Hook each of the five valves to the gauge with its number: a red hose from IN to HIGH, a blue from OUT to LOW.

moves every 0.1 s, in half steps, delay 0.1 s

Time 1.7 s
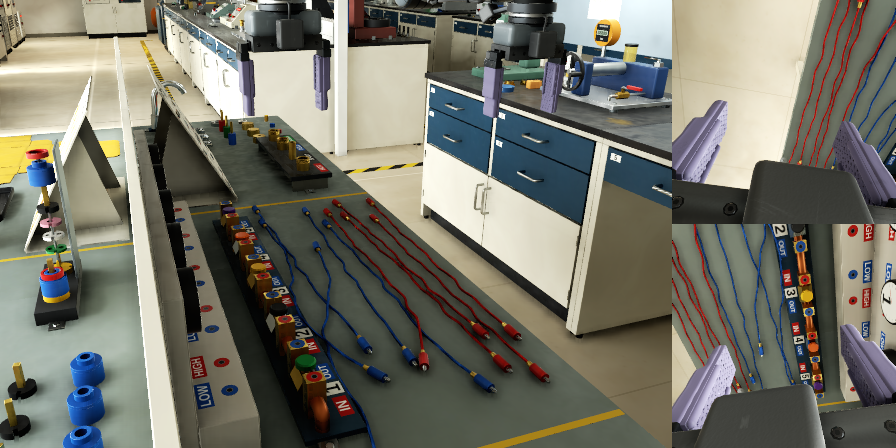C523 R482549461500600500406500466094e420454489 L571555484500600500406500466094e540509569

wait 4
R493500510498496499500 L495498514498500499500
R483500522497494498500 L490498529496500499500
R466502540493488495500 L479498551492500497500e468536553
R457502553490484493500 L474496570491500496500e451542571
R449502564488480492500 L470496583488500497500e443540582
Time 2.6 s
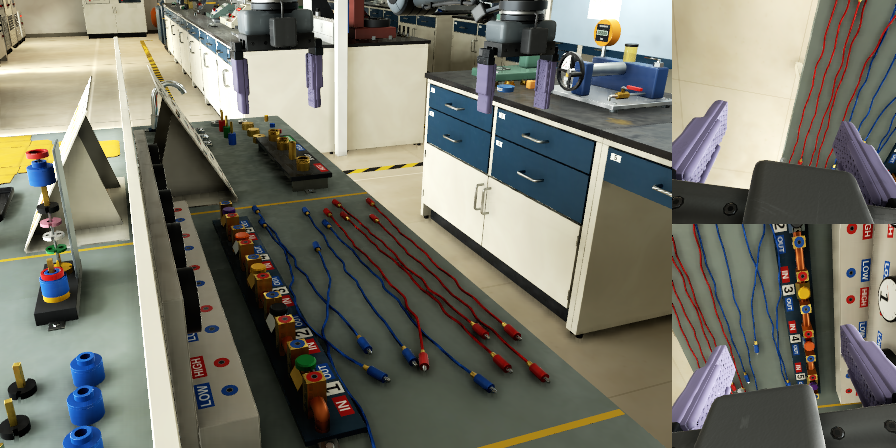C523 R478549466502600497408501461094e412455488 L569554490501600496406500466094e536514576

R448502569488480492500 L469494588486500495500
R449502567491480492500 L469494588489500495500
R449502567491478492500 L469494588488500497500
R448500566488478492500e422498519 L468492585488500497500
R448502569488480492500e422498522 L467494587489500495500
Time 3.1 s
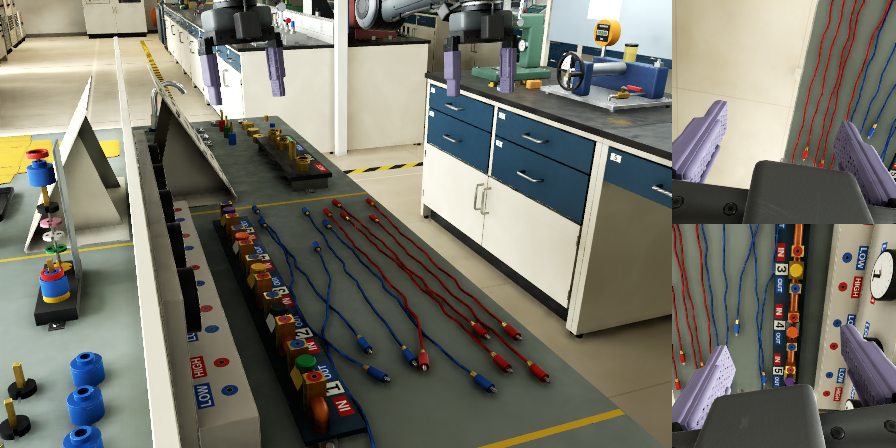C523 R463550486512598487418502442094e384455492 L560552516506598483406500466094e518523606

R449502567488480492500e423502527 L468494585487500494500
R448502566488480492500 L470494586486500495500
R450500563488480492500 L471494585488500497500
R455500559490480493500 L472494576489500498500
R468502543493486495500 L480496557492500497500
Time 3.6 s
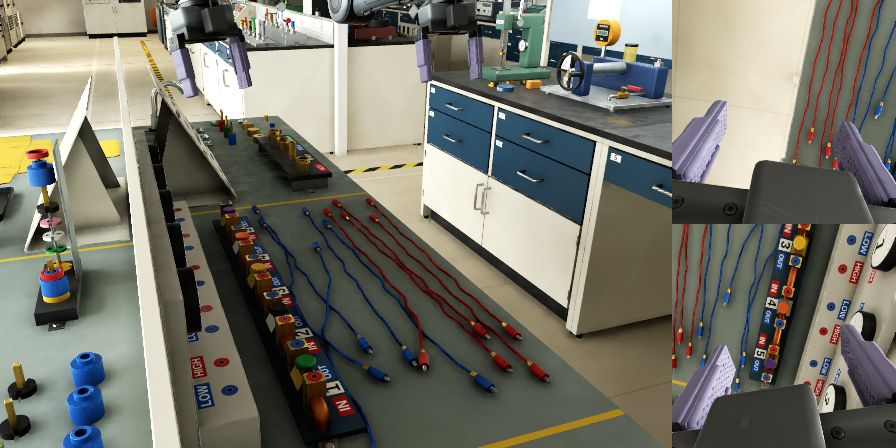C523 R449550504523595479431501428094e363456502 L551551540510595471406500466094e503519635

R476502527495492497500 L487498537494500498500
R490500510 L494498515
hold
R501500498
hold
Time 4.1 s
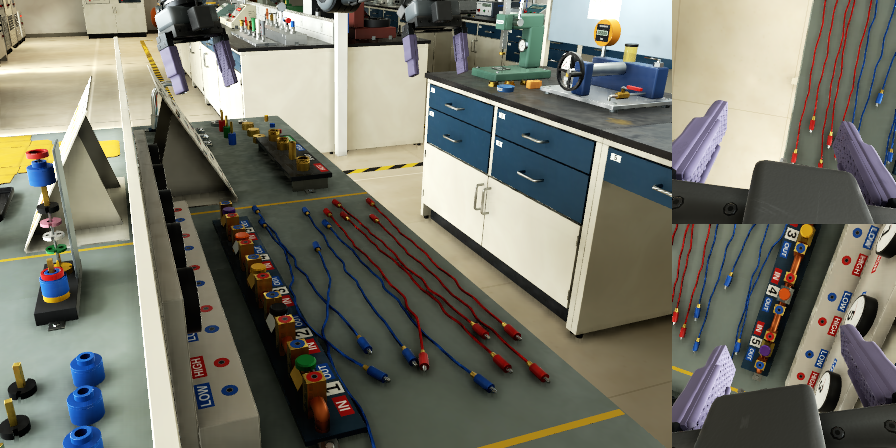C523 R445550509526594477435500424094e358457506 L548550546511594468406500466094e500515641

hold
B501502497
B503506491
B505511483
B507516476
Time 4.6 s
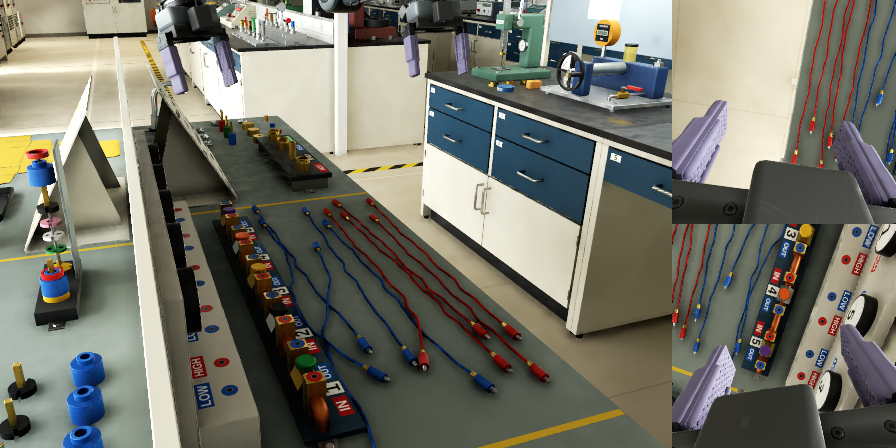C523 R445550509525594477434500425094e358457507 L549550545511594468405500467094e502516641

L502500501 B509520470
B511524464
B514528458
B516531453
B517534447
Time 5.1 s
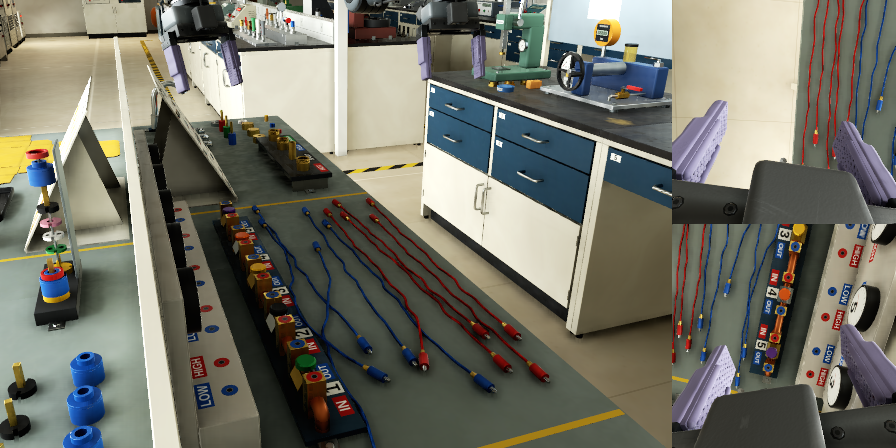C523 R447550511522594474424500435094e360457522 L555550532506594467402500481094e524516631

B519538442
B521541437
B523544433
B524546429
B525548426
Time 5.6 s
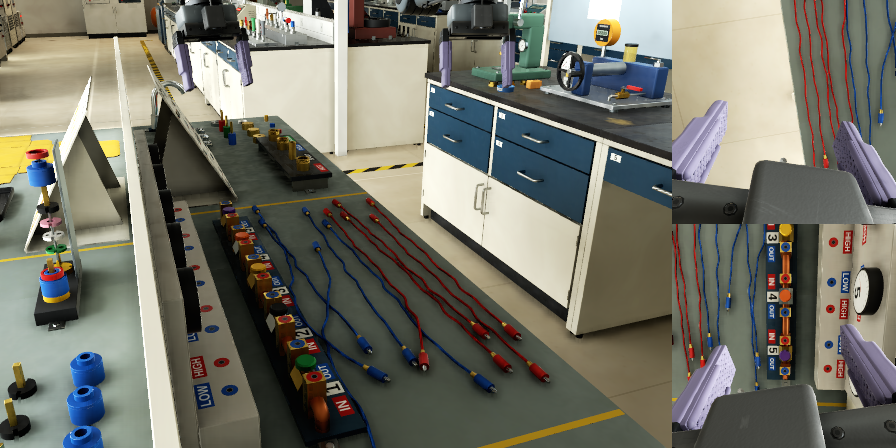C523 R450550512515594469411500455094e369457545 L560550507498594466400500505094e555516610

B526550422
B527552420
B528553418
B529553417
B529553417
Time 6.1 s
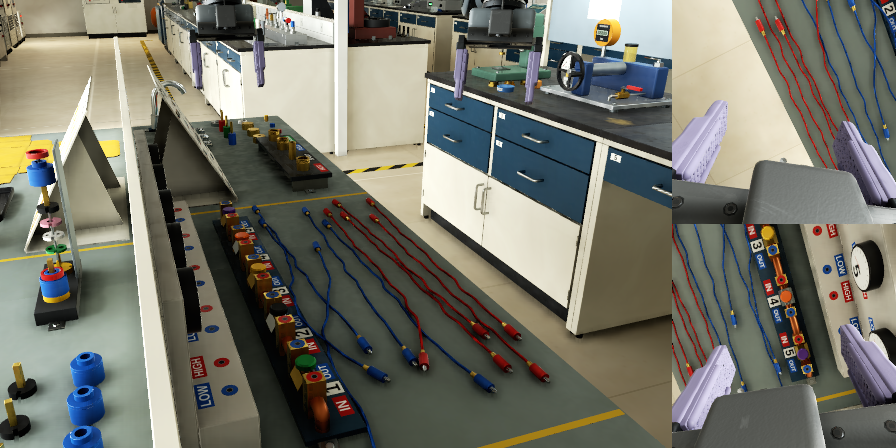C523 R454550513507594466402500480094e383457564 L559550479489594468405500531094e579516583

B529554417
B528554417
B528553417
B528551419
B527550422
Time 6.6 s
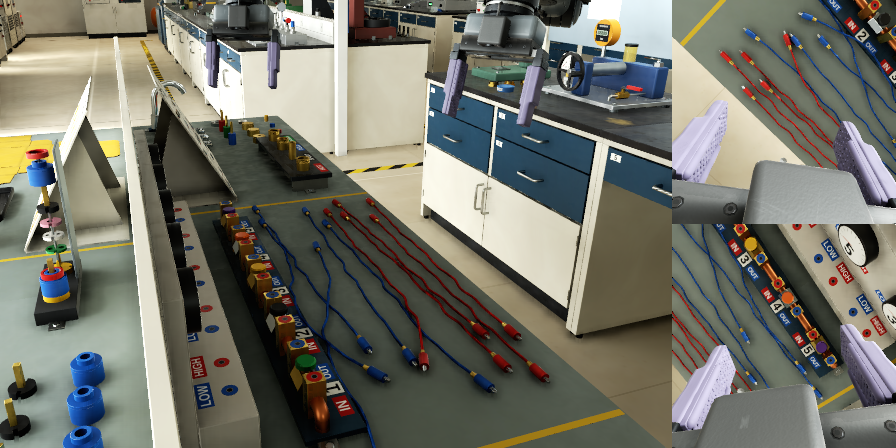C523 R459550513496594466401500512094e408457584 L548550447480594473420500560094e600516540

B526549424
B524547427
B523545431
B522543435
B520540439
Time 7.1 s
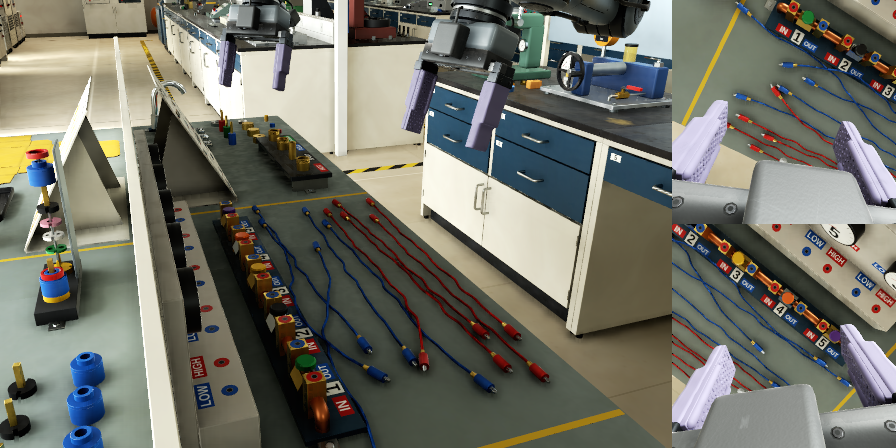C523 R463550511485594469409500542094e439457594 L528550421472594481442500581094e605516489

B518536444
B516533449
B515529455
B513526461
B510522467
